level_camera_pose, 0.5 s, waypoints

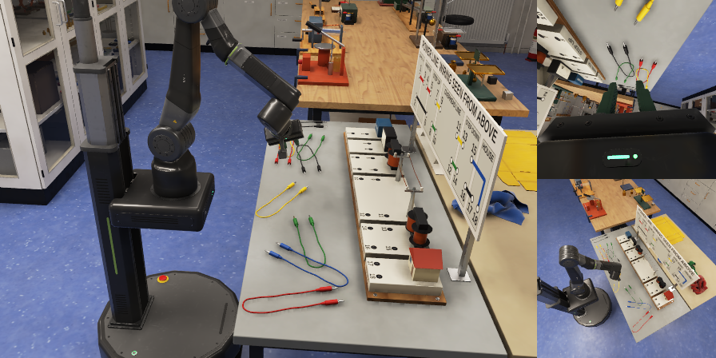R 84 690 1483, 26 68 68, -95 31 6, 30. Base. Camera 854, 1 49 87, 100 -2 0
R521673621526568568405531506030 B500500500

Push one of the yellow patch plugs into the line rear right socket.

R521702619543567561418500557030
